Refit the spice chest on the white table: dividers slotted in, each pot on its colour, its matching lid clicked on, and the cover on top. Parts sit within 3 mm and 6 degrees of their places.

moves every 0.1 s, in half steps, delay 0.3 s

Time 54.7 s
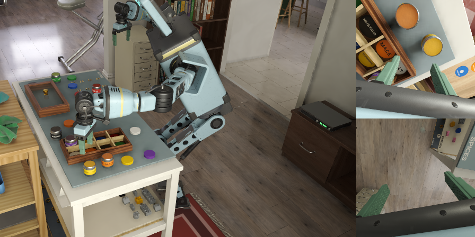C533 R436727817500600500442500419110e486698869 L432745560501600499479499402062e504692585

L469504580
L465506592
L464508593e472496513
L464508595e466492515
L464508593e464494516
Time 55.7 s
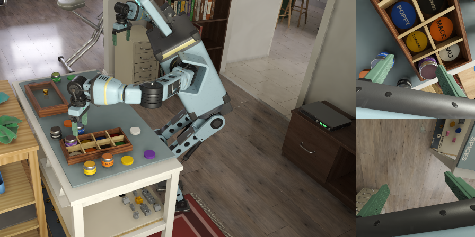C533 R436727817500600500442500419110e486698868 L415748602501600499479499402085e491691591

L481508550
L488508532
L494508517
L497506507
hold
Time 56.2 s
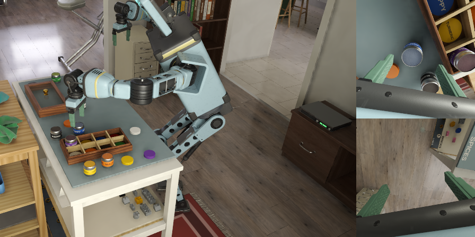C533 R436727817500600500442500419110e486698868 L409750618502600499479500402085e482691597

hold
hold
L503512497500500500483
L506526496
L506538496e506506496
L503540499
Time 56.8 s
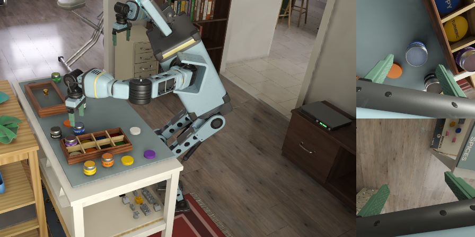C533 R436727817500600500442500419110e486698868 L409751619502600499479500402085e482692597

L500530500
L500520500
L500508500
hold
L500500500500500500477
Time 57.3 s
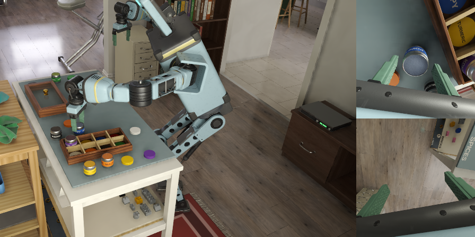C533 R436727817500600500442500419110e486698869 L410760619502600499479500402068e482695597

hold
hold
hold
hold
hold
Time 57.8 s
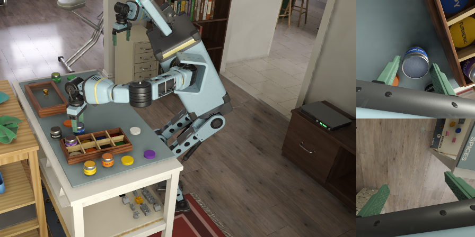C533 R436727817500600500442500419110e486698869 L410761619502600499479500402049e482695597

L500484500
L503466499
L516444491
L534434483
L560450472
L580478460500500500500
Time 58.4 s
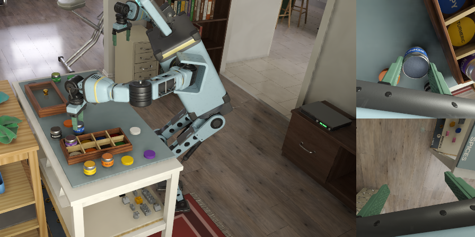C533 R436727817500600500442500419110e486698869 L411756618502600499479500402049e484693595

L583494457e583500461
L576498463
L563500470
L548500475
L532500482
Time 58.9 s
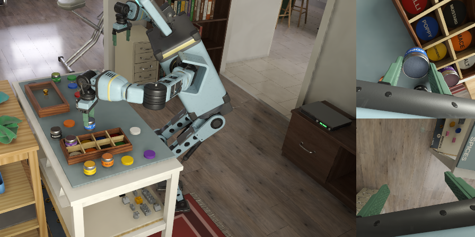C533 R436727816500600500442500419110e486699868 L429747609501600499479500402049e503691586

L519500490
L508500495
L503500499
hold
hold
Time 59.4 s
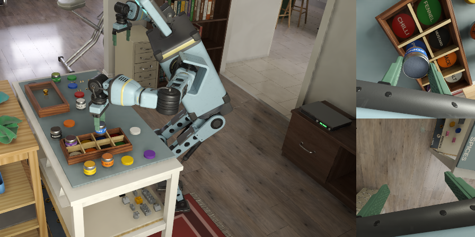C533 R436727817500600500442500419110e486698868 L439747604501600500479500402049e512693583

L500510500
L500524500
L498534499501500503500
L497538501501500503500
L499532502
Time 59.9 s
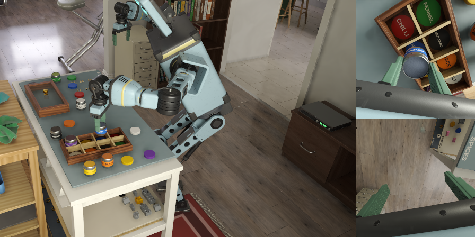C533 R436727817500600500442500419110e486698868 L439750604502600499479500402049e512694583

L500524500
L500516500
L500510500500500500513
L500506500
hold
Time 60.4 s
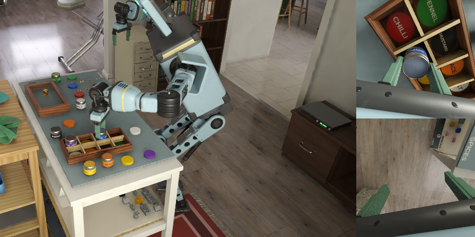C533 R436727817500600500442500419110e486698868 L438758604501600500479500402049e512696583

L500500500
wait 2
L500482500
L499464502e500486500
L496456516e495482502
L493460534500502500523e482482508
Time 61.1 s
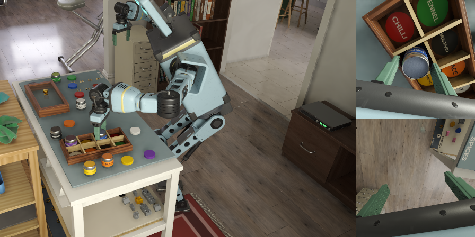C533 R436727817500600500442500419110e486698868 L439758604501600500479500402062e512696583

L486478565500506500500e466486511
L480492591500506500500e449488517
L477498605500506500500e435486524
L476500607500506500500
L476502607500508500500
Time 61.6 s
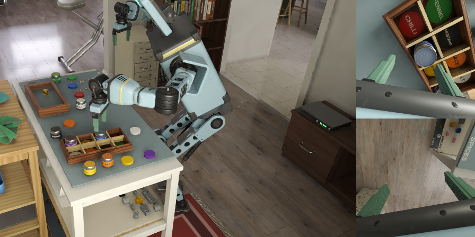C533 R436727817500600500442500419110e486698868 L436749615501600500476500403085e505692585

L476502607500508500500
L476500607500508500500
L476500607501506498500e427486551
L476500607502506501500e429486556
L476500608502508501500e431490562
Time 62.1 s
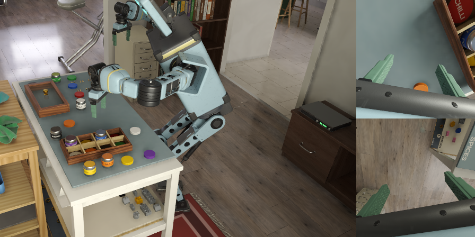C533 R436727817500600500442500419110e486698868 L430749644501600499470499405085e485689595

L476500607500508500500e431498570
L476500607500506500500e435496576
L476500607502506501500e439496582
L476500607502508501500e444498586
L476500607500508500500e449502590
